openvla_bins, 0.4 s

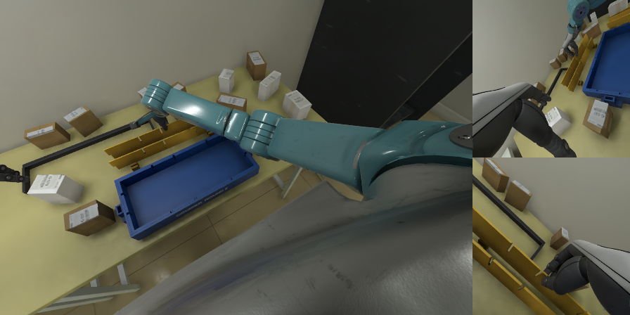R -256 -112 681, 0 53 85, -51 -73 46, 0, tips 15 39 124, 21 53 125, 4 53 125. L -482 97 398, 0 53 85, 2 85 -53, 96, tips 15 12 123, 21 -106 124, 4 -106 125. Base. Head -31 58. Camera 605, 0 -53 -85

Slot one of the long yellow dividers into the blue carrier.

139 124 85 132 125 128 0 128 128 128 128 128 128 128 128 128 128 128 128 128 128 128 255 128 128 128 128 128 128 128 128 128 128 128 128 128 128
